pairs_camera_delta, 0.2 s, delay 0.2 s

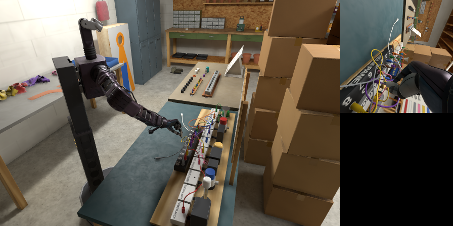R 60 116 1194, 73 68 1, 42 -46 78, 2, tips 13 30 104, 13 52 106, 6 38 53, -8 35 48, -18 35 44. Base. Camera 838, -2 -87 -50

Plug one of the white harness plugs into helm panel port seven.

position x=+0 y=+0 z=+0 rotation rx=+0.0 ry=+0.0 rz=+0.0 grip=-2 thumb thumb_x=+2 thumb_y=+8 thumb_z=-2 index index_x=+1 index_y=-8 index_z=-2 middle middle_x=+0 middle_y=+0 middle_z=+0 little little_x=+1 little_y=-1 little_z=+0 | base forward=-47 left=-49 turn_left=+3.9
